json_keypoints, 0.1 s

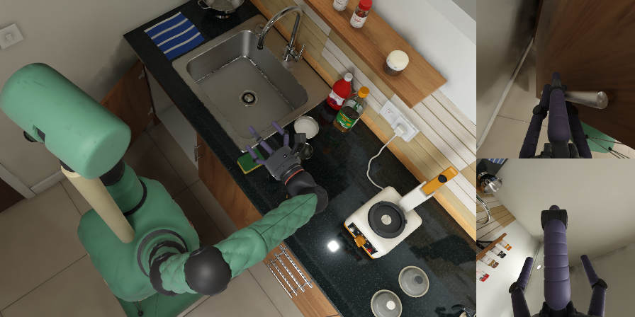R 414 -66 1447, 2 100 -7, -100 3 4, 102. L 51 698 614, 72 -4 -69, 57 -54 62, 19. Camera -5 -418 2508, 28 27 -92, 80 -60 7
{"right": {"points": [410.8, -186.0, 1456.0, 474.7, -68.1, 1445.2, 352.9, -64.7, 1449.7]}, "left": {"points": [-35.8, 702.1, 697.4, 61.7, 687.3, 626.3, 39.5, 708.1, 602.2]}}

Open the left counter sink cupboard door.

{"right": {"points": [410.6, -185.4, 1455.9, 474.5, -67.4, 1445.3, 352.6, -64.1, 1449.7]}, "left": {"points": [-35.5, 702.1, 696.0, 56.3, 692.2, 618.7, 44.7, 702.8, 606.2]}}
